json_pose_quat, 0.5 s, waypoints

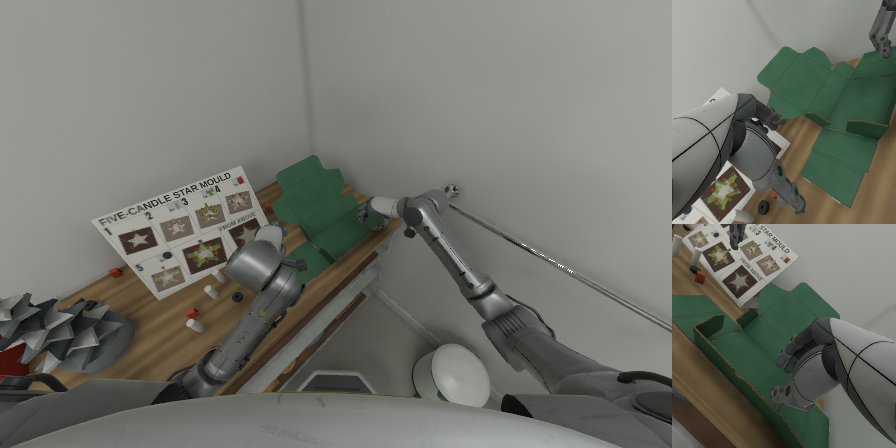R 625 -98 124, 16 21 -96, 47 84 26, 27, tips 15 29 134, 25 73 135, 7 72 135, -11 72 131. L 468 166 180, 17 3 -99, -97 -15 -17, 104, tips 9 10 133, 25 -112 135, 7 -113 135, -11 -113 131. Base. Head 2 51. Camera 131 2 731, 63 2 -78, 3 -100 0
{"right": {"position": [0.625, -0.098, 0.124], "rotation": [0.049, 0.253, 0.958, 0.124], "gripper": 0.027, "thumb": [0.015, 0.029, 0.134], "index": [0.025, 0.073, 0.135], "middle": [0.007, 0.072, 0.135], "ring": [-0.011, 0.072, 0.131]}, "left": {"position": [0.468, 0.166, 0.180], "rotation": [0.066, -0.756, 0.649, -0.055], "gripper": 0.104, "thumb": [0.009, 0.010, 0.133], "index": [0.025, -0.112, 0.135], "middle": [0.007, -0.113, 0.135], "ring": [-0.011, -0.113, 0.131]}, "base": [0.000, 0.000, 0.000], "head": [0.028, 0.888]}

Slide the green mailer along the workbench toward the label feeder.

{"right": {"position": [0.617, -0.115, 0.105], "rotation": [0.065, 0.342, 0.924, 0.160], "gripper": 0.025, "index": [0.025, 0.071, 0.136], "middle": [0.007, 0.071, 0.135], "ring": [-0.011, 0.072, 0.132]}, "left": {"thumb": [0.009, 0.011, 0.133], "ring": [-0.011, -0.113, 0.132]}, "head": [0.027, 0.886]}
